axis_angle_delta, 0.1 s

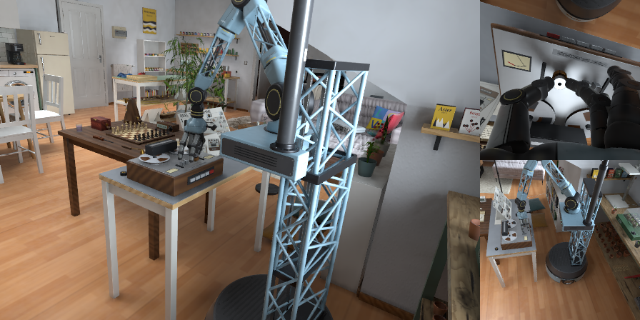R 559 -31 147, 0 0 -100, -30 95 0, 19, tips 0 -23 175, 30 95 176, 0 19 178, -30 95 176. Base. Camera -507 1002 630, 57 -75 -33, -78 -63 8

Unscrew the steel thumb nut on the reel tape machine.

position: 0.1 0.1 0.1; rotation: 0.01 0.00 1.00 25.3; gripper: 0.4; thumb: 0.0 3.0 -1.5; index: 0.0 0.0 0.0; middle: 0.0 -4.5 -2.7; ring: 0.0 0.0 0.0
base: 0.0 0.0 0.0
